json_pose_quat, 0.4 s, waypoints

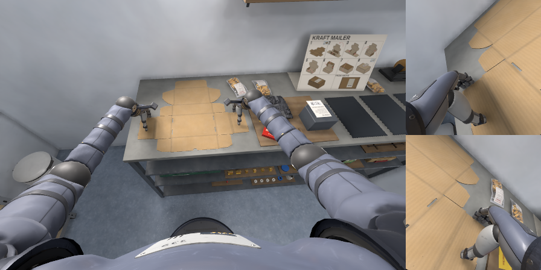R 675 -224 840, -11 -1 -99, 99 2 -11, 84, tips 15 -2 125, 21 96 125, 4 98 125, -12 96 122, -28 97 106. L 666 255 840, -11 0 -99, -99 -3 11, 84, tips 15 2 124, 21 -96 125, 4 -97 125, -12 -97 122, -27 -93 108. Base. Head -4 56. Camera 121 -4 1499, 56 -3 -83, -6 -100 0
{"right": {"position": [0.675, -0.224, 0.840], "rotation": [0.037, -0.698, -0.714, 0.042], "gripper": 0.084, "thumb": [0.015, -0.002, 0.125], "index": [0.021, 0.096, 0.125], "middle": [0.004, 0.098, 0.125], "ring": [-0.012, 0.096, 0.122], "little": [-0.028, 0.097, 0.106]}, "left": {"position": [0.666, 0.255, 0.840], "rotation": [0.041, 0.715, -0.697, -0.039], "gripper": 0.084, "thumb": [0.015, 0.002, 0.124], "index": [0.021, -0.096, 0.125], "middle": [0.004, -0.097, 0.125], "ring": [-0.012, -0.097, 0.122], "little": [-0.027, -0.093, 0.108]}, "base": [0.000, 0.000, 0.000], "head": [-0.063, 0.978]}

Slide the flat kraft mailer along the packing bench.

{"right": {"position": [0.617, -0.226, 0.837], "rotation": [0.043, -0.698, -0.713, 0.047], "gripper": 0.083, "middle": [0.004, 0.095, 0.126]}, "left": {"position": [0.605, 0.255, 0.838], "rotation": [0.045, 0.715, -0.696, -0.041], "gripper": 0.083, "middle": [0.004, -0.096, 0.125], "ring": [-0.012, -0.096, 0.122], "little": [-0.028, -0.097, 0.106]}, "head": [-0.061, 0.978]}
